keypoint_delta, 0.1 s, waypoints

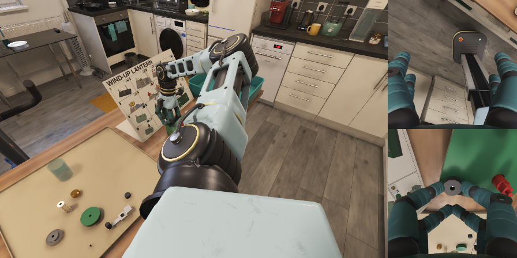R -113 524 592, -9 99 -12, 81 0 -59, 18, tips 18 -17 130, 19 17 131, -19 5 127, -19 -6 126. L -303 278 -275, 0 100 0, 12 0 99, 112, tips 19 66 131, 19 -66 131, -19 -66 131, -19 66 131. Base. Head -83 44. Camera 623, 0 69 72, 100 0 0

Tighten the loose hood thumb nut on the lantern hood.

R501500501520500535450500534t500518492i500472486m500486493r500513492 L500500501500500499500500499 B500500500 E501500
